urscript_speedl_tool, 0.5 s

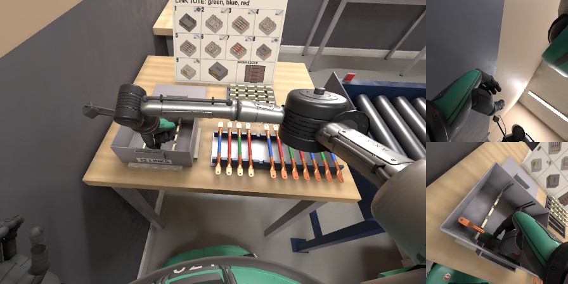R -159 455 302, -2 96 -29, 10 29 95, 0, tips 15 36 124, 16 56 125, 7 44 66, -10 40 58, -21 40 53. L -269 288 47, 33 -61 71, 89 46 -2, 21, tips 15 -29 124, 21 -64 126, 4 -65 125, -12 -65 122, -28 -67 110. Base. Head -10 49. Camera 481, 1 81 59, 100 -1 0

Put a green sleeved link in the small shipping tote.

speedl(in_tool([0.000, 0.001, 0.003, 0.00, 0.00, 0.00]), a=5) # right
rq_move(255) # right
set_thumb([-0.002, -0.019, 0.005]) # right
set_index([-0.002, 0.014, 0.004]) # right
set_middle([0.000, 0.000, 0.000]) # right
set_ring([0.000, 0.000, 0.000]) # right
set_little([0.000, 0.000, 0.000]) # right
speedl(in_tool([0.000, 0.000, 0.000, 0.00, 0.00, 0.00]), a=5) # left
rq_move(200) # left
set_thumb([0.000, 0.000, 0.000]) # left
set_index([0.000, 0.000, 0.000]) # left
set_middle([0.000, 0.000, 0.000]) # left
set_ring([0.000, 0.000, 0.000]) # left
set_little([0.000, 0.000, 0.000]) # left
set_base([0.000, 0.000, 0.000])
set_head([0.00, 0.00])
